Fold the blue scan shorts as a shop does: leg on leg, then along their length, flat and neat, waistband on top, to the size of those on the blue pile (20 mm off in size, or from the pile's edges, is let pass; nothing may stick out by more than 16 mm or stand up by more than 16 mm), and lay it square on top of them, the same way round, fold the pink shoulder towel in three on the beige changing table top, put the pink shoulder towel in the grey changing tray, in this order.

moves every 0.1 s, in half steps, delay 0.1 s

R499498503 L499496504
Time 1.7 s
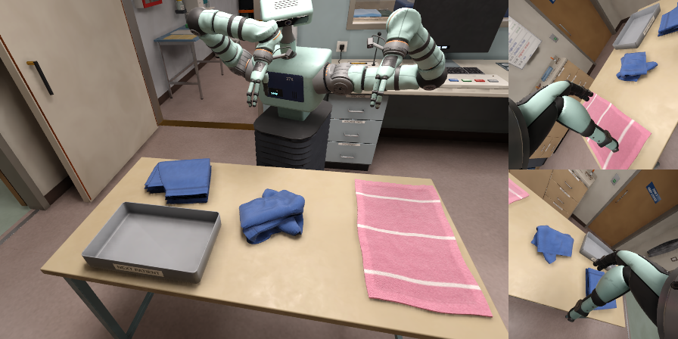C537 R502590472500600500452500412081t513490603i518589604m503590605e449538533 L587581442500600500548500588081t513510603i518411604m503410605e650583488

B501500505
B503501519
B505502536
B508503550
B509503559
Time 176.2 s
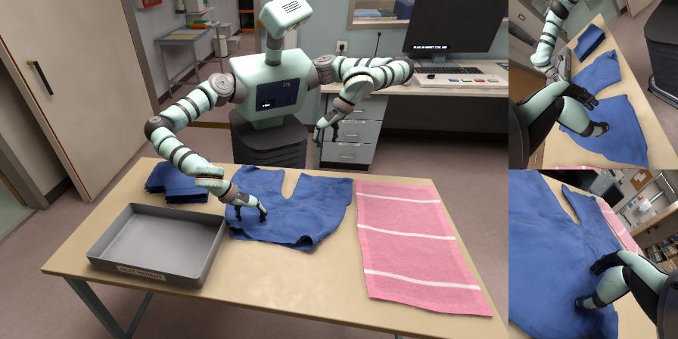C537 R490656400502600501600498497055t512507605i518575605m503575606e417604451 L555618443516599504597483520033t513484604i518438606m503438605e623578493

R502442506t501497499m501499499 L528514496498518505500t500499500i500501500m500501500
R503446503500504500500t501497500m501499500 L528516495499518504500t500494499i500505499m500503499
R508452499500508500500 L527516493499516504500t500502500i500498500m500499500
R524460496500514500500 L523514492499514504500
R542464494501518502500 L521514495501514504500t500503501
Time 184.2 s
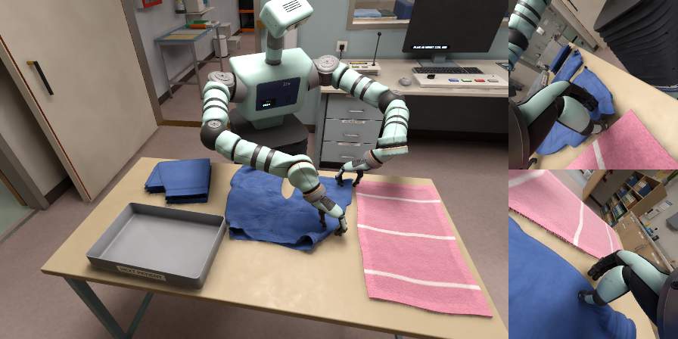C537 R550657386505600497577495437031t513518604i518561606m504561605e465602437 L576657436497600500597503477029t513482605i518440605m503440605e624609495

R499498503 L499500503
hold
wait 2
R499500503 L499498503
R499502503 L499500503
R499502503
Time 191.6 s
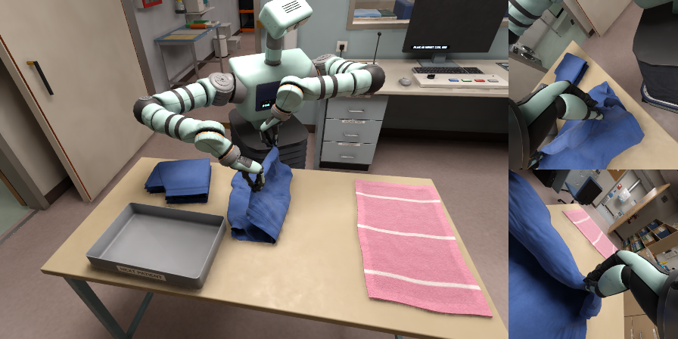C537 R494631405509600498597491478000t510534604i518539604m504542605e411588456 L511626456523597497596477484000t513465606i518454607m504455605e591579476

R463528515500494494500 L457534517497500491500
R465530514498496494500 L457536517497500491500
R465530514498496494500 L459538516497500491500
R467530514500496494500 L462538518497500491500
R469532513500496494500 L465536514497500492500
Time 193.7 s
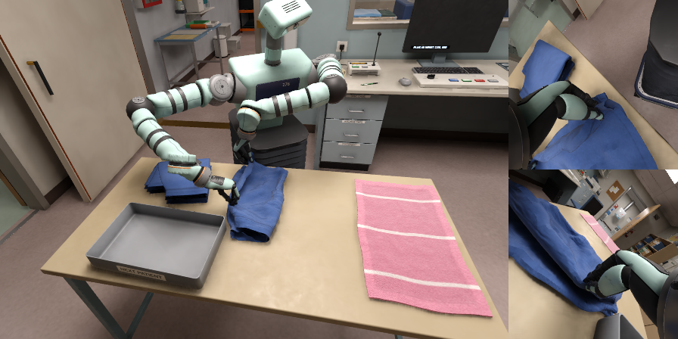C537 R476650411521598498597479488000t510534604i518539604m504542605e400593467 L489648463541591494590459485000t513465606i518454607m504455605e563584474

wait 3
R503496501
R504496501 L504498501 B500500498
R508496499498498501500 L506498500 B499500496
R512496498 L508496499500498500500 B499501495
R516496497500498500500 L510496499500496500500 B499501493
R520496495500496500500 L514498497500496500500 B498501491
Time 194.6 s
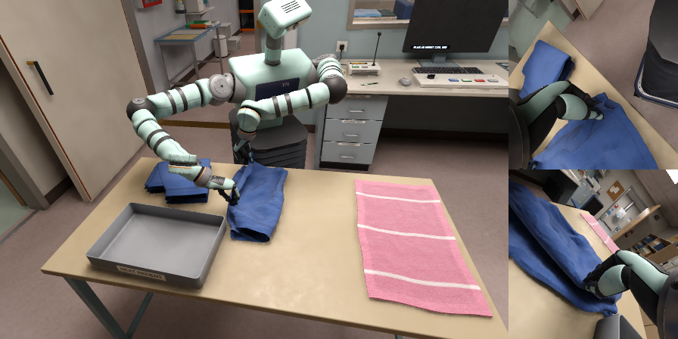C537 R476650411520598498597480488000t510534604i518539604m504542605e401594468 L490648463541591494590459485000t513465606i518454607m504455605e563584473

R523496492500494500500 L515498495500496500500 B498501489
R525496491500494500500 L517496494498494501500 B498501487
R528496490500494500500 L519496493500494500500 B498501485
R532496489499494498500 L521496493500494500500 B497501484
R534496488497494499500e526512472 L523498492500494500500 B497502483
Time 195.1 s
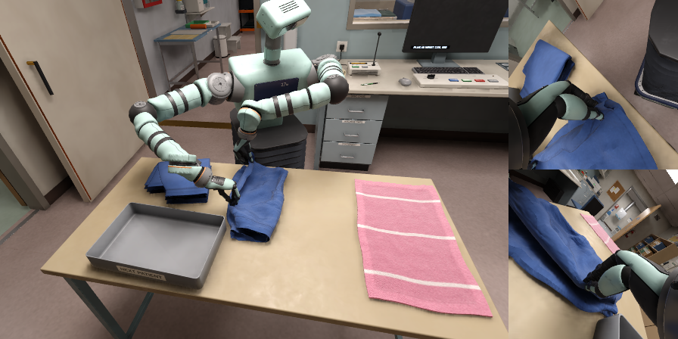C537 R476649411520598498597480488000t510534604i518539604m504542605e401598469 L490648463540591494590459485000t513465606i518454607m504455605e563584472

R538496489498494501500 L525498491500492500500 B497502482
R542496487498492501500 L526496489500492500500 B497502480
R542496486500492500500 L526498489500492500500 B496502479
R543496483500492500500 L528496488499490498500 B496502479
R543496485500492500500 L528496488499490498500 B496502478
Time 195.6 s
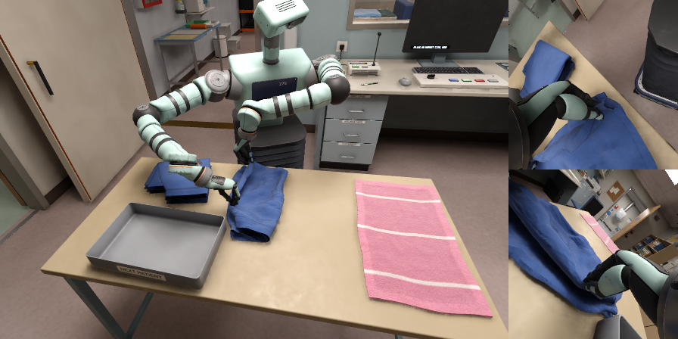C537 R477649411521598498597479488000t510534604i518539604m504542605e402601471 L490648463540591494590460485000t513465606i518454607m504455605e564583469

R545496484498492501500 L530496488500492500500 B496502477
R547496484498492501500 L531498487500492500500 B496502477
R547496484500490500500 L531498487500490500500 B496502477
R547496484500490500500 L530496488500490500500 B496502476
R547496484498492501500 L530496488500492500500 B496502476
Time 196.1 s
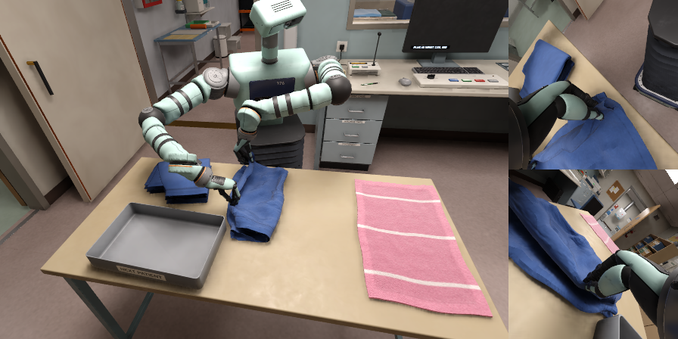C537 R477650411520598498597479488000t510534604i518539604m504542605e406605473 L490648463540591494590459486000t513465606i518454607m504455605e564582466

R547496484498492501500 L530498488500490500500 B496502477
R547496484500490500500 L530498488500490500500 B496502478
R545496484500490500500 L530496488499492498500 B496502478
R543496485498492501500 L528496488499492498500 B496502478
R542494486497494499500e543500470 L526496489500492500500 B497502479
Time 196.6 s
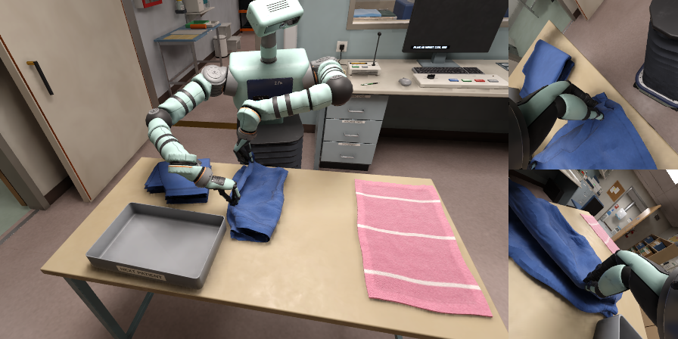C537 R477650411520598498597480488000t510534604i518539604m504542605e411608476 L490648463541591494590459485000t513465606i518454607m504455605e564582463

R540496486499494498500 L526498489500492500500 B497502480
R538498487500492500500 L526498489500492500500 B497502481
R536496488498492501500 L522496490500492500500 B497501483
R532494489498494501500 L521496493500494500500 B497501484
R528494490500496500500 L519498493500494500500 B497501486
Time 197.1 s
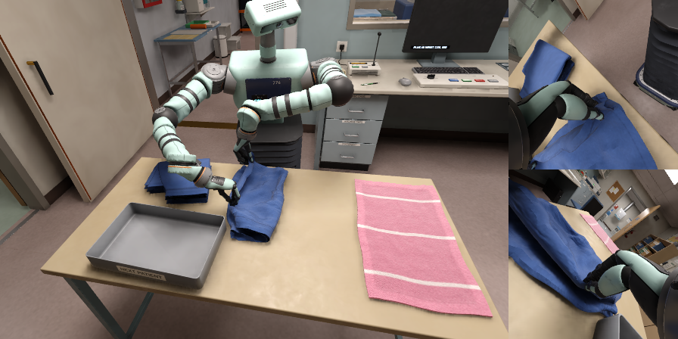C537 R477650411521598498597479488000t510534604i518539604m504542605e415608479 L490648463540591494590459486000t513465606i518454607m504455605e563581461

R525496493500496500500 L517498494e513494500 B498501487
R523498494500496500500 L515496495500496500500e513494500 B498501489
R519498493500496500500 L513496495500496500500 B498501490
R516496497 L511498496500496500500 B499501492
R513494500498498501500 L508496497 B499501494
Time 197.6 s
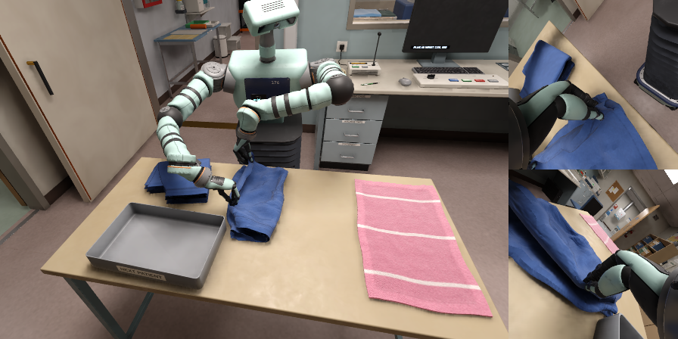C537 R476650411521598498597479488000t510534604i518539604m504542605e419608480 L489648464540591494590459485000t513465606i518454607m504455605e563579459

R508496499 L506496500 B499500497
B500500498
L501498502
hold
hold
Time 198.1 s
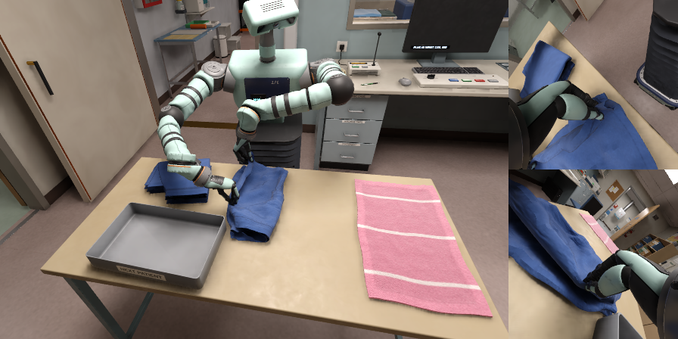C537 R476649411521598497597479487000t510534604i518539604m504542605e420608481 L489648463540591494590459485000t513465606i518454607m504455605e563579459

hold
hold
L501498502499500498500
R499498504499500498500 L499498503499500496500
R499500504 L497500503498500494500
R498502505499500496500 L494502502499500492500
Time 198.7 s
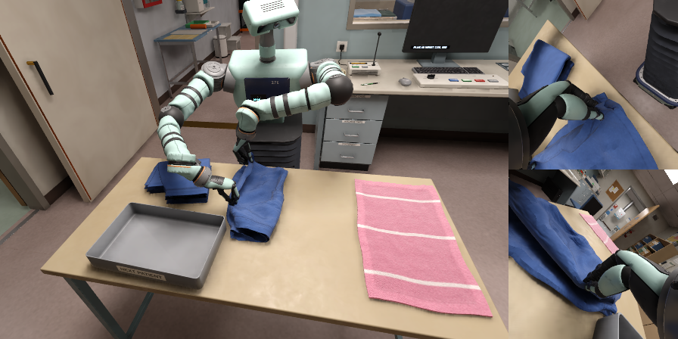C537 R476649411521598497597479487000t510534604i518539604m504542605e420608481 L489648463542591493589458485000t513465606i518454607m504455605e562579459

R496502506500502494500 L492504503498500488500
R496504506499502492500 L492504503497500484500
R496504506499500492500 L491506505496500482500
R494504506499500492500 L491506505496500482500
R496506508499502492500e502526506 L491508503496500482500
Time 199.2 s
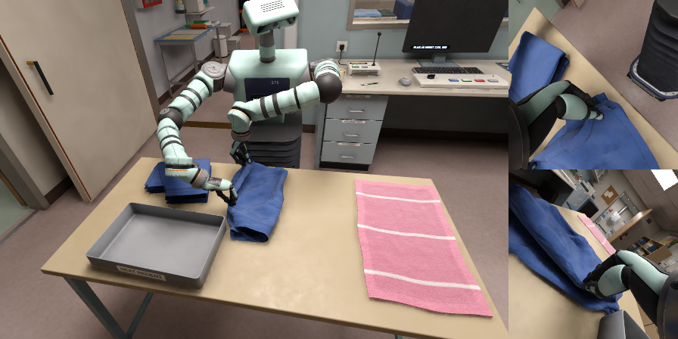C537 R475651412527596496595473487000t510534604i518539604m504542605e418611483 L487649464553585492583447486000t513465606i518454607m504455605e553578460

R496506508497502492500 L491508503496500482500
R496506506497502492500 L492508503495500480500
R496506506499500492500 L492508503495500480500
R496506506499500492500 L495508504496500482500
R498504505498502494500 L495508504497500484500
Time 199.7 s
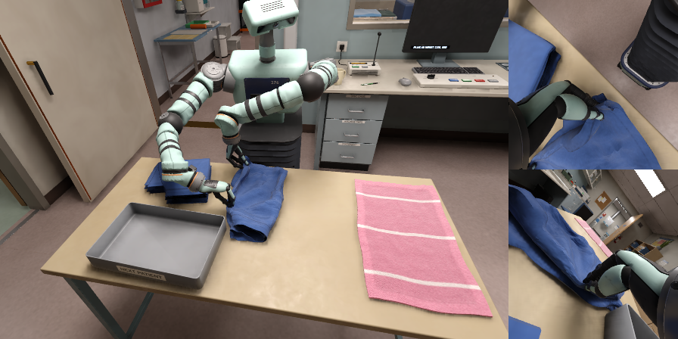C537 R473654413534594495593465486000t510534604i518538604m504542605e417616485 L485652464567573489572432488000t513465606i518454607m504455605e540578464

R499502504499502496500 L496506501498500488500
R500502506 L499502503497500491500
R501500504499500498500 L499500503498500494500
R501498504 L501500502499500496500
hold
